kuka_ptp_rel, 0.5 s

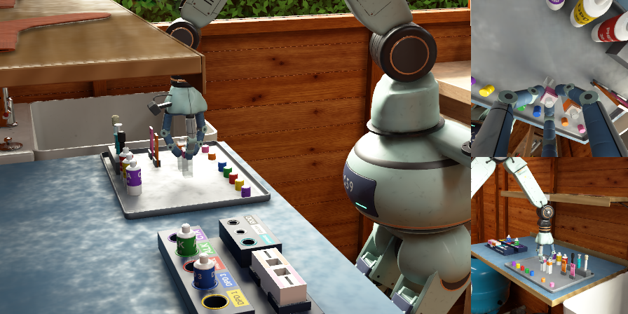R joints 16 26 113 3 35 71, 423 -127 65, 0 -1 -100, 2 -100 1, 22, tips 0 -18 147, 17 9 147, -17 9 147. Torso joints 286. Base. Camera 718 1226 512, -27 -91 -32, -96 29 -1

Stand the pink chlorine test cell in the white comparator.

GRIP(3.4)
SET_thumb({thumb_x 0.0, thumb_y 5.9, thumb_z -3.7})
SET_index({index_x -10.0, index_y -5.8, index_z -6.2})
SET_middle({middle_x 10.4, middle_y -5.6, middle_z -6.3})
